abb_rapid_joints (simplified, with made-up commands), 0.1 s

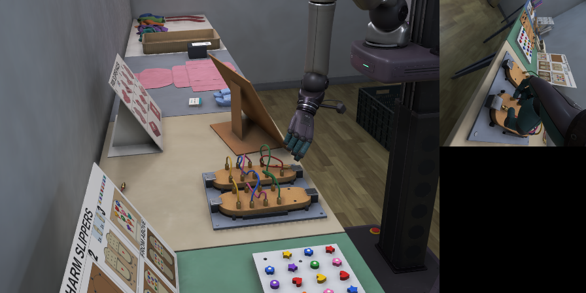R joints -30 59 -4 121 -26 -44 -33, 422 231 72, 40 -8 -91, 18 98 -1, 12, tips 17 28 106, 17 66 107, 6 43 75, -10 40 66, -22 39 59. Torso joints 825. Base. Camera 764 1444 689, -9 -90 -42, -99 12 -4
MoveAbsJ [-29.7,59.3,-3.7,120.5,-26.4,-43.7,-32.7], v10, fine, tool0;
g_MoveTo 11.9;
Set_thumb [17.1,27.9,106.1];
Set_index [17.4,66.2,107.4];
Set_middle [6.4,43.3,74.6];
Set_ring [-9.6,40.0,66.1];
Set_little [-21.7,39.4,59.4];
Set_torso [825.3];
Set_base [0.0,0.0,0.0];

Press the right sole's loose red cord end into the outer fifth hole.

MoveAbsJ [-19.1,60.5,1.9,114.6,-47.8,-34.7,-20.5], v500, fine, tool0;
g_MoveTo 12.1;
Set_thumb [17.2,27.0,106.0];
Set_index [17.4,66.2,107.3];
Set_middle [6.4,43.4,74.7];
Set_ring [-9.6,40.1,65.4];
Set_little [-21.5,39.4,59.5];
Set_base [0.1,0.0,0.0];
